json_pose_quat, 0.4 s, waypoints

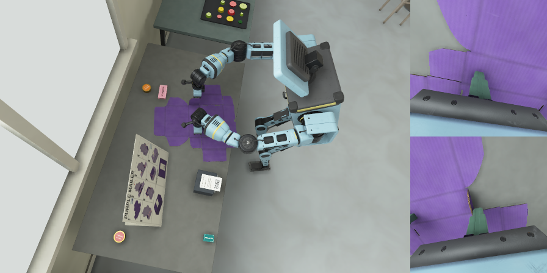R 638 -104 69, 1 1 -100, 2 -100 -1, 0. L 637 112 15, 0 1 -100, 2 -100 -1, 0. Base. Camera 739 754 1464, -10 -38 -92, -100 4 9
{"right": {"position": [0.638, -0.104, 0.069], "rotation": [0.006, -1.000, -0.008, -0.003], "gripper": 0.000}, "left": {"position": [0.637, 0.112, 0.015], "rotation": [0.004, -1.000, -0.008, -0.001], "gripper": 0.000}, "base": [0.000, 0.000, 0.000]}

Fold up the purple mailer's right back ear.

{"right": {"position": [0.637, -0.065, 0.051], "rotation": [0.053, -0.999, -0.008, -0.001]}, "left": {"position": [0.636, 0.112, 0.010], "rotation": [0.004, -1.000, -0.008, 0.000]}, "base": [0.000, 0.000, -0.001]}
